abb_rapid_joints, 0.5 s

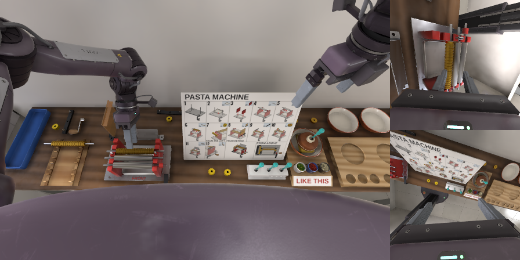R joints 156 58 -136 126 -84 32 126, 377 -279 437, 0 0 -100, 34 -94 0, 110. L joints 90 20 -135 71 -78 45 39, 382 224 153, -66 0 -75, -75 1 66, 38. Torso joints 927. Base. Head 0 63. Camera 120 -2 768, 45 0 -89, 0 -100 0
T_ROB_R: MoveAbsJ [155.9,58.2,-136.5,126.1,-83.7,31.8,126.2], vmax, fine, tool0;
T_ROB_R: g_MoveTo 110.0;
T_ROB_L: MoveAbsJ [89.6,20.4,-135.5,70.7,-77.6,44.8,39.2], vmax, fine, tool0;
T_ROB_L: g_MoveTo 37.6;
Set_torso [927.4];
Set_base [0.0,0.0,0.0];
Set_head [-0.1,62.9];

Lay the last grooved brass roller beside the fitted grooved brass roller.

T_ROB_R: MoveAbsJ [155.8,58.3,-136.5,126.1,-83.7,31.7,126.2], vmax, fine, tool0;
T_ROB_L: MoveAbsJ [96.9,38.5,-137.1,81.3,-71.1,30.3,36.0], vmax, fine, tool0;
T_ROB_L: g_MoveTo 38.4;
Set_base [-0.1,0.0,0.0];
